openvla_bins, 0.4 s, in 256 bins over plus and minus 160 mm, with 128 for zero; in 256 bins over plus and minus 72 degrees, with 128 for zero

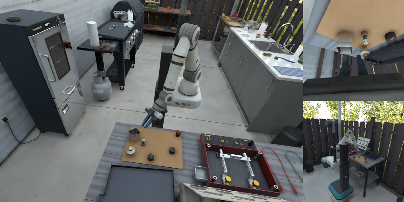R -42 152 1001, -59 80 10, 63 54 -56, 16. Base. Camera 1726, 7 -77 -63

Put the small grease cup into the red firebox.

85 127 146 127 134 133 36 128 128 128
